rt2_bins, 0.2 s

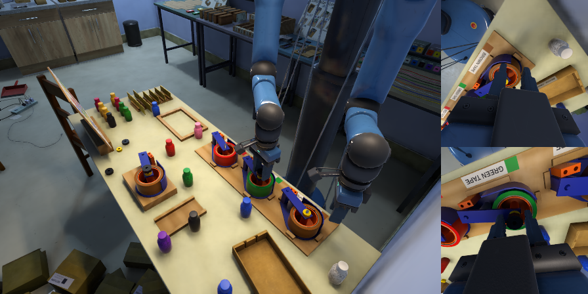R 364 90 81, 0 0 -100, 13 99 0, 37. L 347 345 123, 0 0 -100, 87 50 0, 29. Base. Camera 828 456 694, -47 -59 -66, -78 62 0

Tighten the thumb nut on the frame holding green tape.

0 128 128 129 128 128 208 154 128 128 128 128 128 128 175 128 128 128
